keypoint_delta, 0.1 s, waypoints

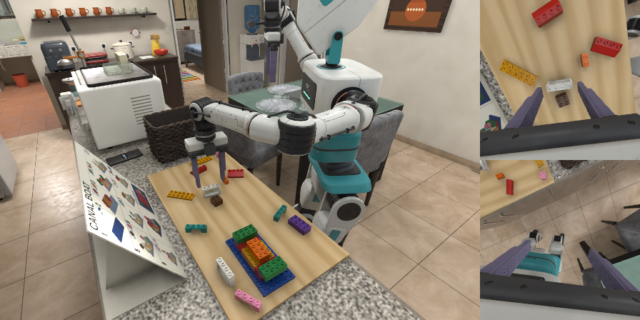R 121 268 1115, 0 100 0, -2 0 100, 128. L -117 526 727, 0 100 0, 92 0 40, 77. Base. Camera 601, -2 52 85, 100 3 0

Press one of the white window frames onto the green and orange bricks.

R499500500 L499522499500500500500500500 B499500500
